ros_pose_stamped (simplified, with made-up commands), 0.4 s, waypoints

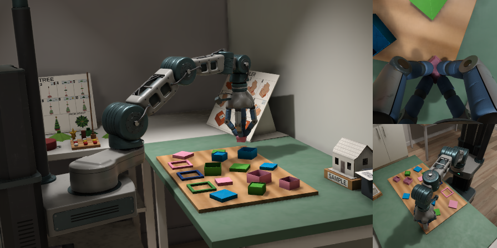R 709 197 79, 0 -1 -100, 70 71 -1, 16, tips 0 -17 158, 18 0 157, 0 18 158, -17 0 158. Base. Camera -341 -1416 535, 44 87 -21, 89 -46 -6
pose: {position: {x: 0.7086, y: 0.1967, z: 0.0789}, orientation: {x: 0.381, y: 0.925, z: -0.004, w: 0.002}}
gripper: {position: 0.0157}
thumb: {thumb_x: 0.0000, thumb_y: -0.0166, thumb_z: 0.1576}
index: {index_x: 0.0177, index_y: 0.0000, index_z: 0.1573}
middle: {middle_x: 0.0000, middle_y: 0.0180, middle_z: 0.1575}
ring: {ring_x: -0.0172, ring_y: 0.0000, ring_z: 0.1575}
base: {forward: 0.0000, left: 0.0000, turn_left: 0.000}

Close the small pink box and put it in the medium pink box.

pose: {position: {x: 0.6657, y: 0.0514, z: 0.0999}, orientation: {x: 0.477, y: 0.879, z: -0.003, w: 0.000}}
gripper: {position: 0.0008}
thumb: {thumb_x: 0.0000, thumb_y: -0.0143, thumb_z: 0.1566}
index: {index_x: 0.0126, index_y: 0.0000, index_z: 0.1550}
middle: {middle_x: 0.0000, middle_y: 0.0129, middle_z: 0.1552}
ring: {ring_x: -0.0121, ring_y: 0.0000, ring_z: 0.1552}
base: {forward: 0.0001, left: 0.0000, turn_left: 0.000}
